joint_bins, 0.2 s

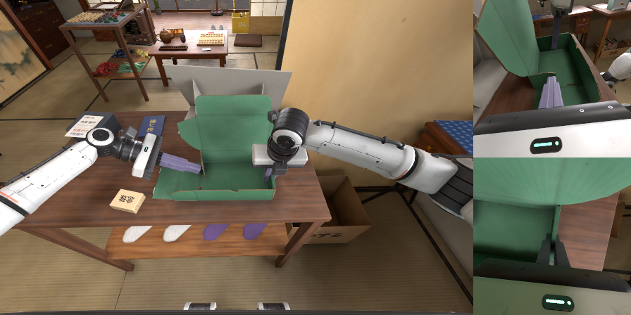R joints 63 30 -75 103 55 -91 68, 482 -103 783, 23 0 -97, 1 -100 0, 9. L joints 40 44 -49 76 119 -67 96, 499 128 802, 2 -88 -48, -100 -2 0, 0. Torso joints 312. Base. Head 0 50. Camera 147 0 1277, 64 0 -77, 0 -100 0

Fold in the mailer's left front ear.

128 128 128 128 128 127 128 13 122 155 129 155 140 130 135 1 127 128 128 128 128 128
